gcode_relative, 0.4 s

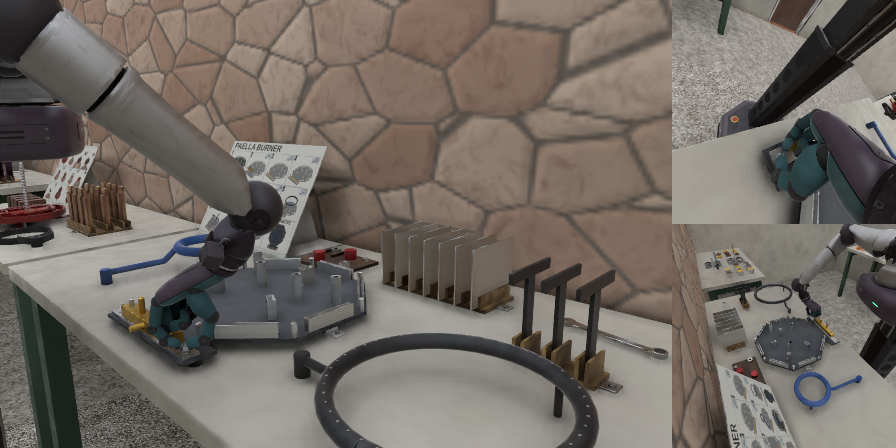R 254 -268 845, 0 1 -100, -85 53 0, 2, tips 19 33 107, 18 56 109, 7 44 66, -10 42 58, -22 41 53. Base. Camera 157 -1024 1189, 41 89 -22, 91 -42 -2

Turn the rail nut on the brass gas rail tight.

G91 G1 X-0.8 Y-0.5 Z-0.7 A-0.2 B0.3 C37.2 S10.6
M100 (thumb) -0.9 -8.4 2.1
M100 (index) -2.2 13.2 1.7
M100 (middle) 0.1 -1.2 3.0
M100 (ring) 0.2 -0.4 2.2
M100 (little) 0.8 0.1 2.6
